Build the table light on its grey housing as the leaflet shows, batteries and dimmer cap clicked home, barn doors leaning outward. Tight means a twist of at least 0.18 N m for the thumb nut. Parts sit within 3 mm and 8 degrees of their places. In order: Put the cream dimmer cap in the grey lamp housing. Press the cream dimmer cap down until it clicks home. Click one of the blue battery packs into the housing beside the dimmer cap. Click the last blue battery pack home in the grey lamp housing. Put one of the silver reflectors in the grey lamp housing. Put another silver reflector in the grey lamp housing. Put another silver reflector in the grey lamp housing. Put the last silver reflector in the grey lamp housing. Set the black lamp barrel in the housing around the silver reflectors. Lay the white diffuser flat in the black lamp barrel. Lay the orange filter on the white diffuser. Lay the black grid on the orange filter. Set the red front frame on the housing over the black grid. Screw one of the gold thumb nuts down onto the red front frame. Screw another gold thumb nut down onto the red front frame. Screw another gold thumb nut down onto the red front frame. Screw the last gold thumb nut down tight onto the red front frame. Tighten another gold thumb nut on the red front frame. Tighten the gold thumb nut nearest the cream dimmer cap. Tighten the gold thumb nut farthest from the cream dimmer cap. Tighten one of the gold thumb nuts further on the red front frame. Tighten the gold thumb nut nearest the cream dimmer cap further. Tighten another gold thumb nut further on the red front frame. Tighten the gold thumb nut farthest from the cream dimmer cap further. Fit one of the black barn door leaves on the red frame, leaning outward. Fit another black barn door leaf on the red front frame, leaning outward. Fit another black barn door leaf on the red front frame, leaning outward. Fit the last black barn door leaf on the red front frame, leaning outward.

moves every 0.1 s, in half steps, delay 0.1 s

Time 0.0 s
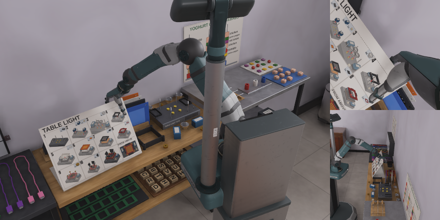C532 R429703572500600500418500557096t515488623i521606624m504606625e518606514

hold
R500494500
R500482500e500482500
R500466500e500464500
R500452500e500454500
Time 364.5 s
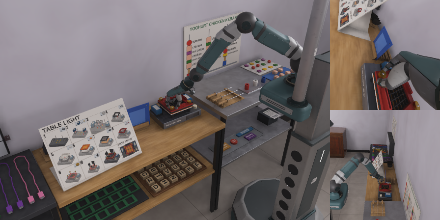C532 R502728617494600501402494518014t516528624i515571626m507543574e588608605

R469500515i500493499
R471502492500498500500i500498499
R487500470500494500500i500501500
R493498460500492500500
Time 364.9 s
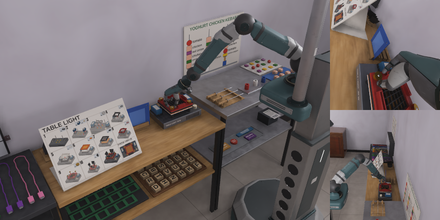C532 R498728618494600501402494518014t512524624i515564625m507543574e587611606

R492498459500492500500t505505500
R508500471t507508500
R532500488t504508499
R530498511499502502500t501502500
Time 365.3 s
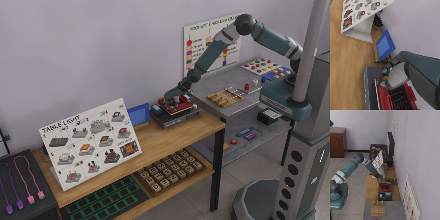C532 R499728611495600501401495514011t516528625i515566625m507543574e587610603

R513498530500506500500t499499500
R506502540500508500500
R508502541500508500500i499496499
R493500532t499499500i500493499
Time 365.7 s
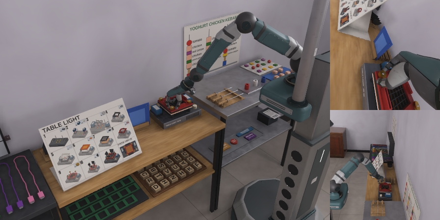C532 R502728617494600501402494518013t516528625i515571626m507543574e588608605

R469500515
R471502492501498498500i500498500
R487500470500494500500i500501500
R493498460500492500500
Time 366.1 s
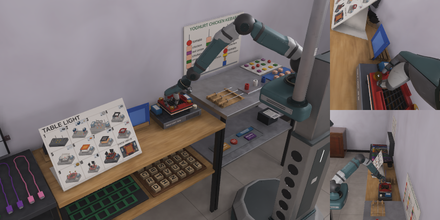C532 R498728618495600501402495518015t512524625i515565625m507543574e587611606

R492498459500494500500t505505499
R508500471499496502500t507508499
R532500488t504508499
R530498511500502500500t501502500
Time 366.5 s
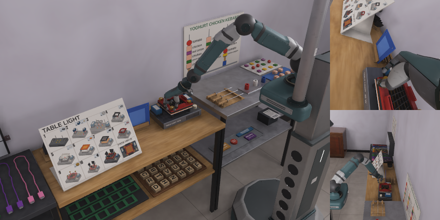C532 R500728611494600501401494514011t517529624i515566625m507543574e587609603

R514498528500506500500t499499500
R506502540500508500500
R509502543500508500500i499496499
R493500532i499493499
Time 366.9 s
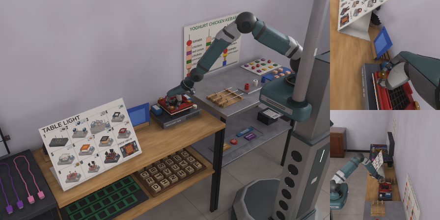C532 R502728617494600501402494518014t516528624i515571626m507543574e588608604

R469500515i500494499
R471502492501498498500t498499500i500498500
R487500470500494500500i500501500
R493498460500492500500
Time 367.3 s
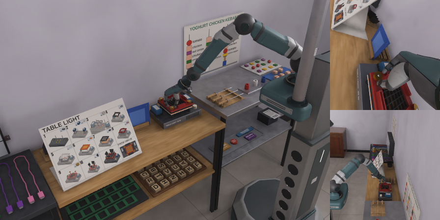C532 R498728618495600501402495518014t512524624i515564625m507543574e587611606

R492498459500494500500t505505500
R509498469500496500500t507508500
R532500488t504508499
R530498511499502502500t501502500
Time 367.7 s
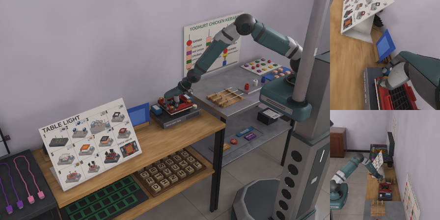C532 R500728611495600501401495514010t516529624i515566625m507543574e587609603

R513498530499506502500t499499500
R506502540500508500500
R509502543499508497500i500496499
R493500532i500493499
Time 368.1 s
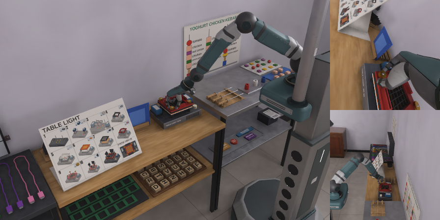C532 R502728617494600501402494518014t516528624i515571626m507543574e588608604

R469500515i500493499
R471502492502496501500i500498500
R486500472502494501500i500501500
R493498460499494502500
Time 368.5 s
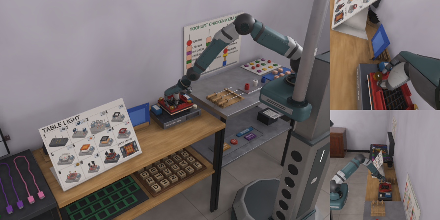C532 R498728618495600501402495518014t512524625i515564625m507543574e587611606

R492500459499494502500
R509500469t507508499
R532500488t504508499
R530498511500502500500t501503499
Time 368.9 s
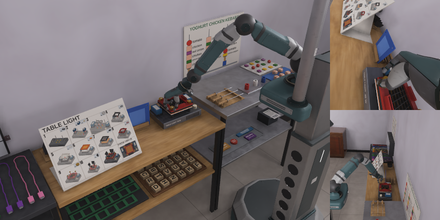C532 R499728611494600501401494514012t516528624i515566625m507543574e587610603

R514498528500506500500t499499500
R506500540500508500500
R509502543501508498500
R492500534i499493499
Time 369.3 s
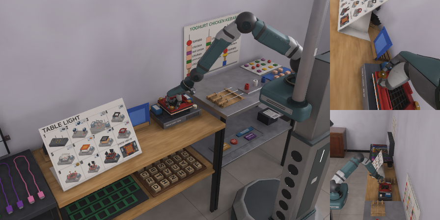C532 R502728618494600501402494518013t515528624i515570626m507543574e588608606

R469500517500502500500i500493499
R471502507i500498500
Ri500501500
Ri500505501
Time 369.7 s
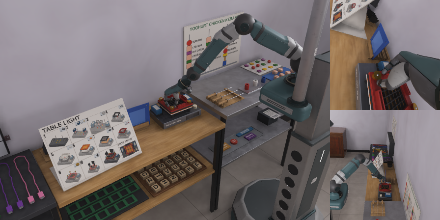C532 R498728620495600501402494519011t514526624i516561624m507543574e587611606

Rt501502500i499507501
R496498498t501502500
R496498485500498500500t501503500i498508502
R493498471500494500500t502503500i499508502
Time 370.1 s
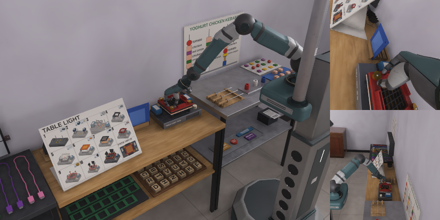C532 R498728620494600501402494519013t513526625i516564625m507543574e587611606

R489498460500492500500i499503501
R490498458500494500500t507506499i500498499
R507500468499496502500t510510499
R529500484t508512498
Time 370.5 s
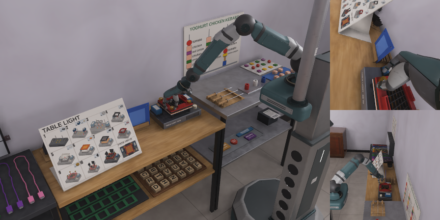C532 R497728612495600501401495515017t514523625i515568626m507543574e586611603

R530500511500502500500t502504499i500499500
R515498531500506500500t498499500
R507500538500508500500t497497501
R507502538500508500500
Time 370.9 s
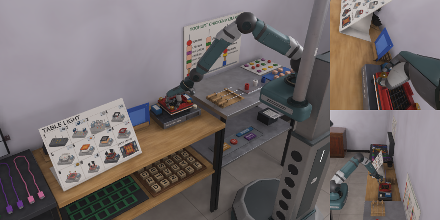C532 R501728616494600501402494517012t516529624i515570626m507543574e588608605

R489500530i500495499
R468500514
R472500490501496498500i500499500
R487498470500494500500
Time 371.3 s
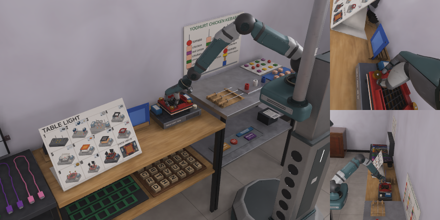C532 R498728619494600501402494519013t514525625i515563625m507543574e587610606

R491498461500494500500t503504499
R489498460500494500500t506507499i500501500
R494496469t509510499
R504492482499498502500t507512498
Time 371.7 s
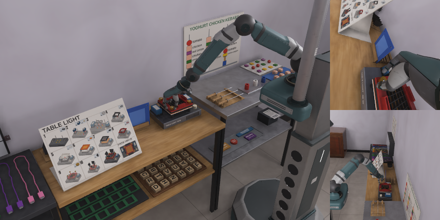C532 R497728612495600501401495514017t513522625i515565625m507543574e586611603

Rt503506499
Rt499500500
Rt498497501
hold
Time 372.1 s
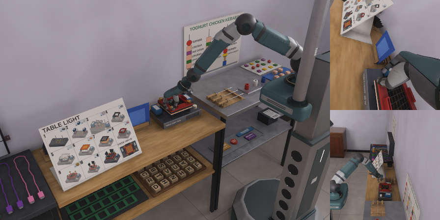C532 R497727611494600501401494514009t517530624i515566625m507543574e587610602

Rt499492500i500506500
R502498501t499492500i500507500
hold
hold
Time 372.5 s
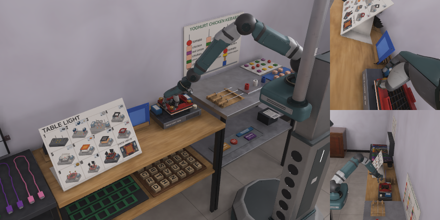C532 R497727611494600501401494514020t515522624i515571625m507543574e587610602

R500498500
R500488500
R500474500
R502460501
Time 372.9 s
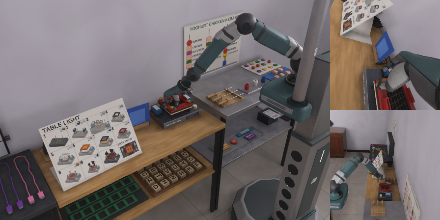C532 R497725611494600501401494514022t515521624i515573625m507543574e587609602

R502456501
R502470501
R500488500
hold
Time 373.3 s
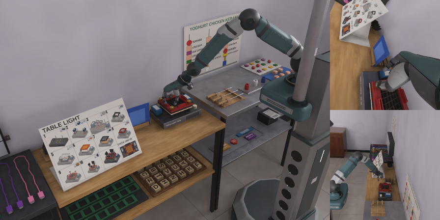C532 R498718611494600501401494514022t515521624i515573625m507543574e590604602

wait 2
Rt500496501i500505501m499500505
Rt500487502i501515502m499503521
Rt500476501i504523501m498523542
Rt500473498i507523499m499554544
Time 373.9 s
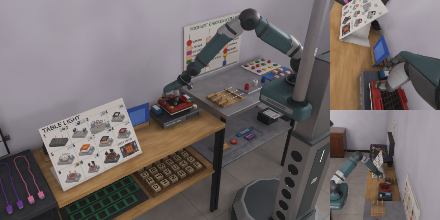C532 R497718611494600501401494514030t515516626i515579627m506543582e590604602

Rt500480497i506518497m500553528
Ri505510498m502540508
Rm502518500
hold
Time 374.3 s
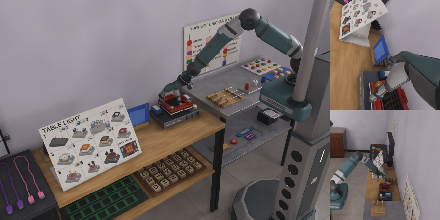C532 R497718611494600501401494514096t515489623i523604625m505599626e590604602

Rt500506501i500494500m501494499
R501500503503496499500t500517501i500488500m500489499
R501500503506494501500i500488500m500489500
R503502503511488500500t500512500i500489500m500488500
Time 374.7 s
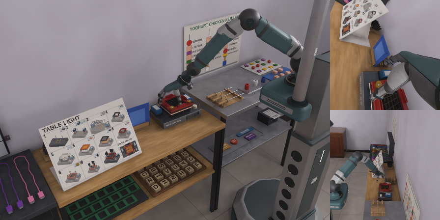C532 R497718611494600501401494513087t515495624i523597626m507599625e590604602

R507504505513484499500t500513500i500487500m500488500
R507504505518480499500t500514500i500488500m500488500
R507504505518478499500t500513500i500488500m500488500
R508504506520478500500t500510500i500489500m500488500
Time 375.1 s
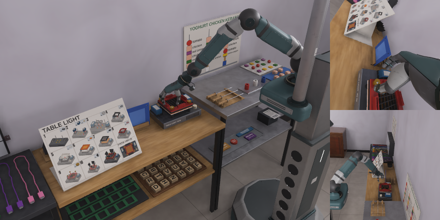C532 R498719612494599510400494502054t515513624i524581625m506584625e590604602

R508504506518480499500t500503500i500495500m500489500
R508506508518480499500t500502500i500495500m500495500
R506508507518480499500t500502500m500497500
R507514505515484500500
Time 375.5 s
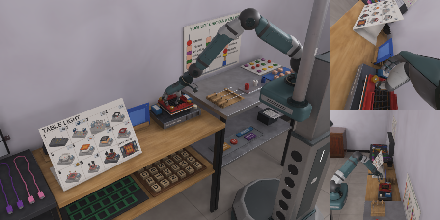C532 R500720614492597523401495485035t515521624i524572625m506571625e591604602

R505518504511488500500t500502500
R504518502506494501500t501504499i500498499m500497499
R500514500t500501500i500501500m500499500
R500508500i500501500
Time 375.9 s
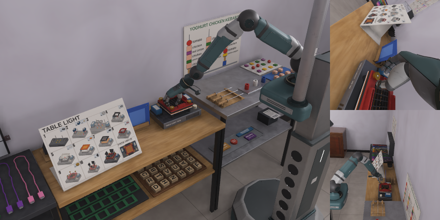C532 R501723615489595530403496476030t515524624i524569625m506570625e589605602

R500502500501500498500
Rm500501500
R500500500500500500500
hold
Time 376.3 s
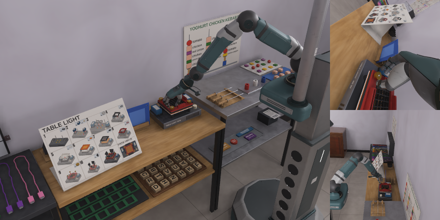C532 R500724615489595530403497476031t515524624i524570625m506570625e589606602

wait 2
R500508500
R500516500
R498520499
R498518499
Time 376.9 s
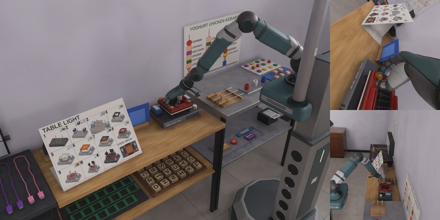C532 R500726615489595530403497476031t515524624i524570625m506570625e588608602

R498512499
hold
hold
hold
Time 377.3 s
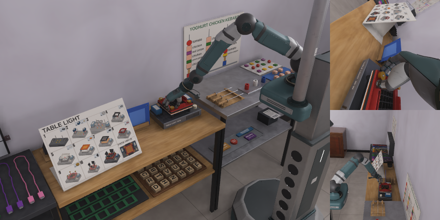C532 R500728615489595530403497476031t515524624i524570625m506570625e587609602

hold
Rt500505500i500496500m500495500
R502500501
Rt500505500i500496500m500495500
Rt500505500i500496500m500495500
Ri500496500m499500500
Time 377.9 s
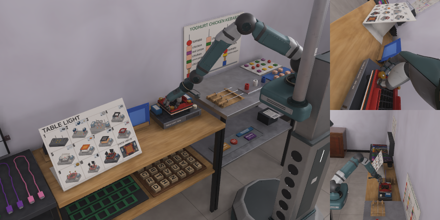C532 R500728615489595530403497476022t515529624i524566625m506565625e587609602

Rt500501500i500499500m500499500
Rt501511496i499495498m500494497
Rt502520493i499491497m500489496
Rt502521493i499490497
R500500500i499490497m499490496
R500500500494506499500i498490497
R499498502484518497500
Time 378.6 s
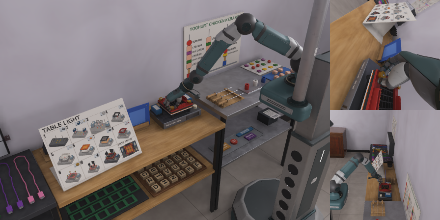C532 R500729615490595530403497476017t514531624i524564625m506563625e587609602

R498498504477526497500t503520493m500490496
R498498504476530496500
R499498502475532498500
R499498502474532500500t506523492i498489497m500489496
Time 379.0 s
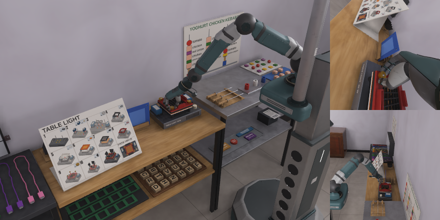C532 R500729615496599516400497495016t512531624i524563625m506563625e587609603

R499498502475532502500t508526490i498488496m500487495
R499500502477532503500t510529488i498487496m499486494
R500500500476532505500
R500500500475532507500t512529488
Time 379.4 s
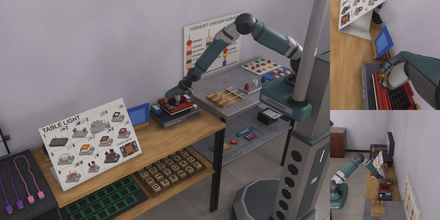C532 R500729615497600499402497519015t509532623i524561625m506563625e587610604

R500500500477532507500t514529488
R500500500476532509500
R500500500478530510500
R500502500477528512500
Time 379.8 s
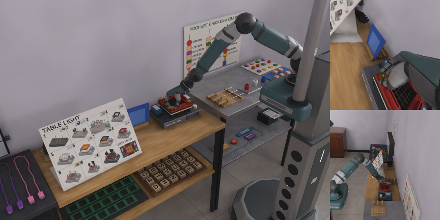C532 R500728615489598483409497541015t508532623i524561625m506564625e587610605

R498502499483524510500t516529488i498488495
R499502497489514506500
Rt518529488
R497504497
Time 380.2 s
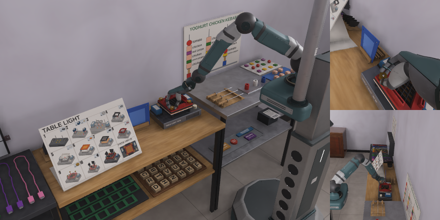C532 R500728615480595476415496553015t508532623i524561625m506564625e587609606

hold
hold
R498500499500500500500t518529487i497487495
hold
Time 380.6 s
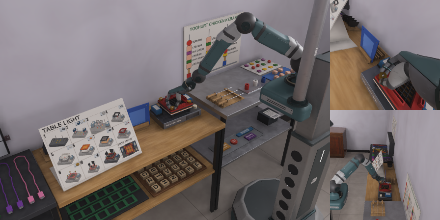C532 R500728615480595476415495552015t510532624i524562625m506563625e588609606

hold
hold
Rt510518494i499491497m500491497
Rt501503499i500498499m500499499
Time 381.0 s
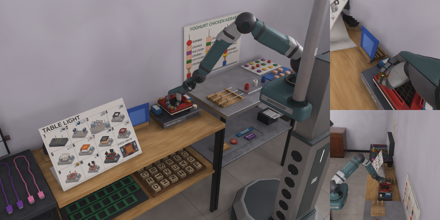C532 R500728616480595477415495552016t513531624i523563625m506563625e588609606

Rt499498500i500501500m500502500
Rt499497500i500503500m500505500
Rt501493500i500507500m500508501
Rt502493500m500509501
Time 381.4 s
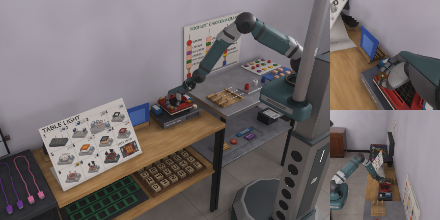C532 R500728615480595476415495553021t512528624i523566625m506564624e588609606

Rt503496500i500503500m500509501
R499504497m500508501
R499504497501498498500t501501500m500507501
R498504495503494497500m500508501
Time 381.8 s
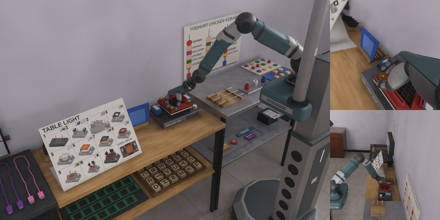C532 R500728615480595476415495553031t515523624i523570625m506570624e588609606

R494506493512484497500
R494504493525470493500m501507502
R496504494534460493500
R498502495538454493500m500501501
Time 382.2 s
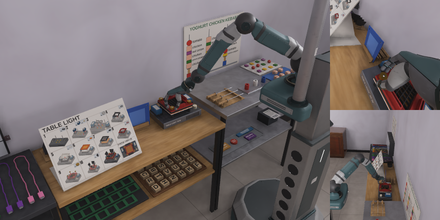C532 R500728615486598486408492539034t515524624i523570625m507576626e587609605

R500498496540452494500m500494499
R502498496541452492500
R502500496540454494500t499501500m500495499
R500500496537454495500
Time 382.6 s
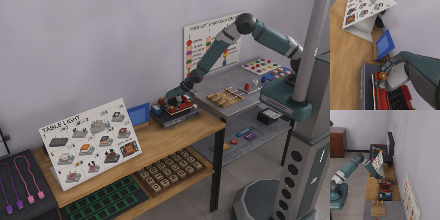C532 R500729615492599511400491503033t519522624i523570625m507571625e587609604

R501500498533460495500t494502500
R499500502523472497500t491503500
R498500504513484499500t488502500
R498500504506492501500t485502499
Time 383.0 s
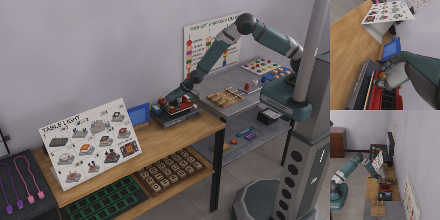C532 R500729614490595528403496478031t525524625i523570625m507570625e587609602

R498500505504496500500t484501499
Rt482501499
Rt480501499
Rt478501499
Rt476501498
Rt475501498
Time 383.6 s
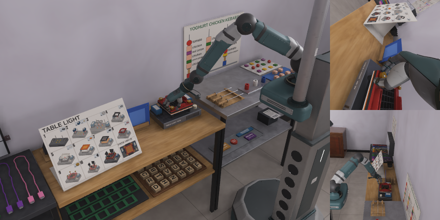C532 R501729614490595530403498476030t524525624i523570625m507570625e587609602

Rt473500497
R494498508t485504499i500496500m500496500
R493496512501500503500t492504500m499500500
R496500505t508504501i500496500
